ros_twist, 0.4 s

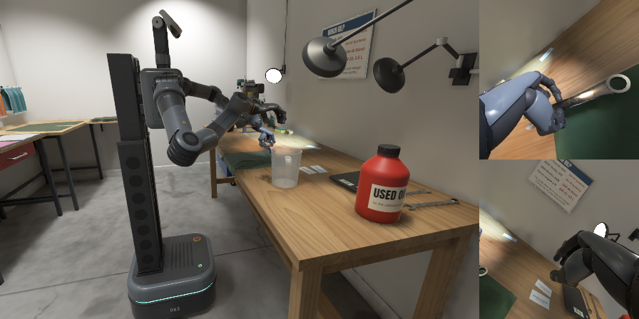R 533 -169 222, 56 10 -82, 81 13 57, 20, tips 17 29 124, 25 65 125, 6 65 124, -14 66 121. L 593 97 35, 1 0 -100, -99 -17 -1, 4, tips 16 -30 109, 25 -57 109, 6 -45 63, -14 -43 56. Base. Camera 111 -1161 389, 23 92 -31, 97 -24 0

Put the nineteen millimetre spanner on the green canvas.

right_twist: {linear: {x: 0.000, y: 0.000, z: 0.000}, angular: {x: 0.00, y: 0.00, z: 0.00}}
right_gripper: {position: 0.020}
right_thumb: {thumb_x: 0.000, thumb_y: 0.000, thumb_z: 0.000}
right_index: {index_x: 0.000, index_y: 0.000, index_z: 0.000}
right_middle: {middle_x: 0.000, middle_y: 0.000, middle_z: 0.000}
right_ring: {ring_x: 0.000, ring_y: 0.000, ring_z: 0.000}
left_twist: {linear: {x: -0.123, y: -0.077, z: -0.001}, angular: {x: -0.01, y: 0.00, z: 0.06}}
left_gripper: {position: 0.000}
left_thumb: {thumb_x: 0.000, thumb_y: 0.000, thumb_z: 0.000}
left_index: {index_x: 0.000, index_y: 0.000, index_z: 0.000}
left_middle: {middle_x: 0.000, middle_y: 0.000, middle_z: 0.000}
left_ring: {ring_x: 0.000, ring_y: 0.000, ring_z: 0.000}
cmd_vel: {linear: {x: 0.000, y: 0.000}, angular: {z: 0.000}}
